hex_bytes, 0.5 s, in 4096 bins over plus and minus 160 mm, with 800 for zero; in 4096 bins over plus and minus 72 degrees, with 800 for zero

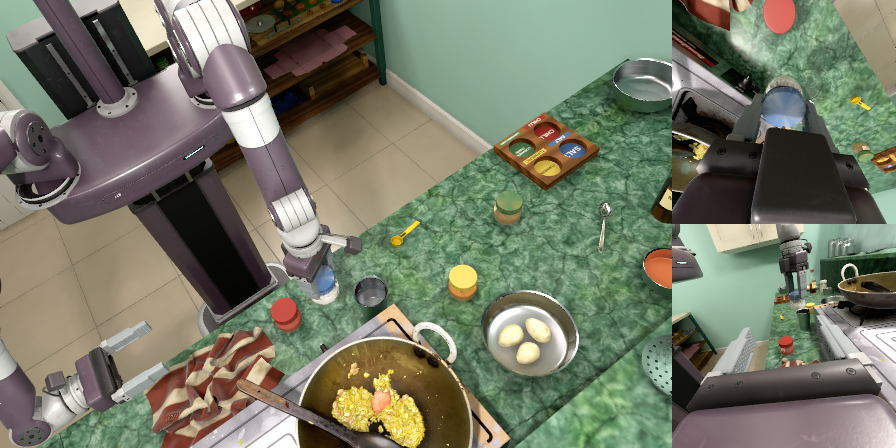R -471 813 362, 85 0 53, 53 0 -85, 86. L -172 842 496, 1 100 0, 41 0 91, 57. Base. Camera 1050, -13 80 59, 99 16 0

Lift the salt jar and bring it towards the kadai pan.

8007FF7FA80080080015D9C03157018037FDB377F3800800800
